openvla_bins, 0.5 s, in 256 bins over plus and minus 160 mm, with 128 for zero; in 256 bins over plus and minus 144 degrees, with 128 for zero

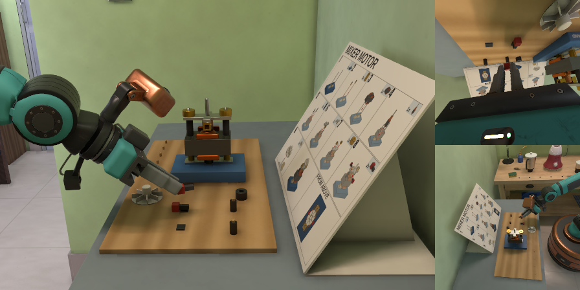R -76 64 717, 74 51 44, -31 -31 90, 13. Camera 379, -3 -94 -34

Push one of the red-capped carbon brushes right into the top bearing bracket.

141 102 144 127 111 122 1
